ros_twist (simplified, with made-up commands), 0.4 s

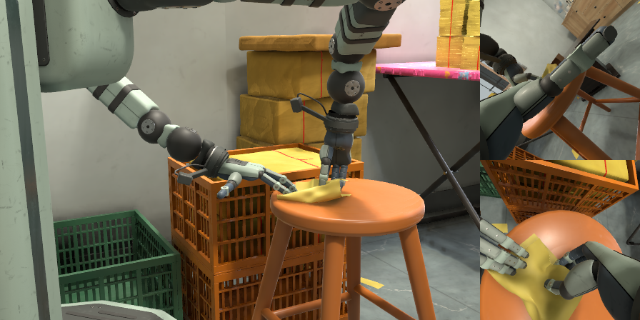R 408 -347 465, -57 12 -81, 82 2 -57, 11, tips 12 22 104, 17 46 106, 2 46 105, -11 47 102. L 366 -240 428, 6 -41 -91, -11 90 -42, 81, tips 103 -4 29, 19 -102 98, 3 -108 101, -11 -101 98. Camera -587 -531 748, 92 33 -22, 33 -94 -2

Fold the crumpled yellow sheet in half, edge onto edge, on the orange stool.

right_twist: {linear: {x: 0.008, y: -0.005, z: 0.015}, angular: {x: -0.05, y: 0.01, z: 0.00}}
right_gripper: {position: 0.015}
right_thumb: {thumb_x: 0.000, thumb_y: 0.000, thumb_z: 0.000}
right_index: {index_x: 0.000, index_y: 0.000, index_z: 0.000}
right_middle: {middle_x: 0.011, middle_y: 0.001, middle_z: 0.002}
right_ring: {ring_x: 0.000, ring_y: 0.000, ring_z: 0.000}
left_twist: {linear: {x: -0.001, y: -0.001, z: -0.001}, angular: {x: 0.00, y: 0.08, z: 0.00}}
left_gripper: {position: 0.081}
left_thumb: {thumb_x: 0.000, thumb_y: 0.000, thumb_z: 0.000}
left_index: {index_x: 0.000, index_y: 0.000, index_z: 0.000}
left_middle: {middle_x: 0.000, middle_y: 0.000, middle_z: 0.000}
left_ring: {ring_x: 0.000, ring_y: 0.000, ring_z: 0.000}
